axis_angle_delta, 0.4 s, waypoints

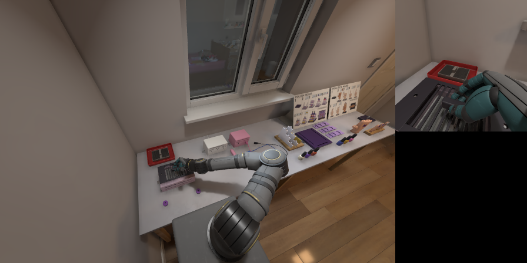R 453 118 102, 4 64 -77, 100 -6 0, 8, tips 13 28 105, 22 48 106, 7 50 105. Base. Camera 17 131 818, 68 -24 -70, -33 -94 0

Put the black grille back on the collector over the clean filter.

position: -0.1 0.0 -0.5; gripper: 0.0; thumb: 0.5 2.6 -1.1; index: -0.4 -1.4 -0.6; middle: -0.2 -1.2 -0.6
base: 0.0 0.0 0.0
